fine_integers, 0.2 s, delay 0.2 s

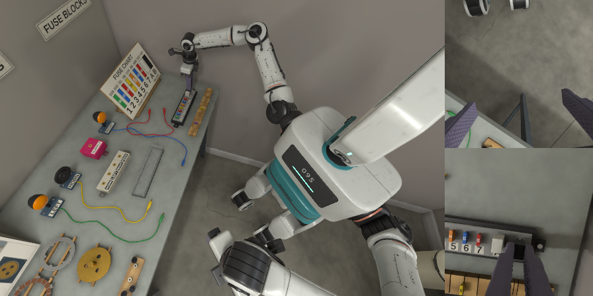R 190 -732 66, 0 0 -100, -70 -71 0, 15. L 486 76 265, 0 0 -100, 0 100 0, 128. Base. Camera 557 29 881, -35 -37 -86, -85 51 13
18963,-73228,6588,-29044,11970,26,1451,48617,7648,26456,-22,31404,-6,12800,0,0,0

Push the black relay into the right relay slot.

18918,-73269,6284,-29045,11954,13,50,48617,7654,26444,-23,31408,-6,12800,-3,-2,-1
